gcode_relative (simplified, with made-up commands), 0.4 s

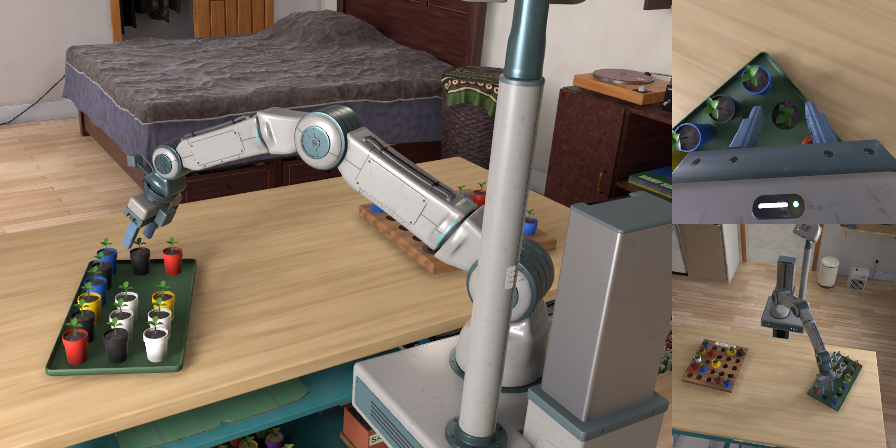R 720 431 88, 41 28 -87, 54 -84 -1, 52. Base. Camera -780 771 779, 81 -44 -40, -46 -89 3

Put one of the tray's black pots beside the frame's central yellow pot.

G91 G1 X0.0 Y-0.9 Z-36.8
